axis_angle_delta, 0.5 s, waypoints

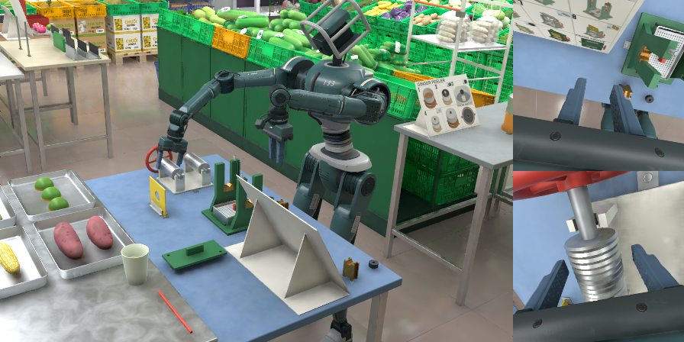R 634 -322 925, 26 -2 -97, -96 5 -26, 80. L 554 293 1164, 0 1 -100, -5 -100 -1, 31. Base. Camera 1632 1635 1861, -55 -74 -40, -81 59 3

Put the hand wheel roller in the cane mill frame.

right position: 0.0 -0.1 0.0; rotation: -0.27 -0.93 -0.26 0.1; gripper: 2.9
left position: 0.0 0.0 0.0; rotation: 0.54 -0.53 0.66 0.1
base: 0.0 0.0 0.0
